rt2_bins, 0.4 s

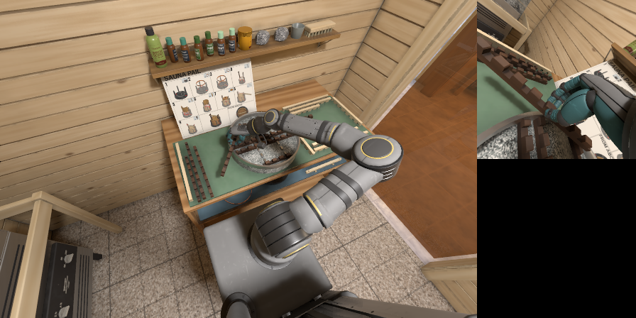R 466 -32 114, 15 19 -97, 60 77 24, 8, tips 13 29 104, 20 49 105, 6 50 105. Base. Head -22 56. Camera 5 131 718, 51 -21 -83, -37 -93 0

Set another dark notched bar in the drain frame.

0 109 65 128 123 135 38 255 128 128 128 128 128 128 128 128 128 128 128 128 128 128
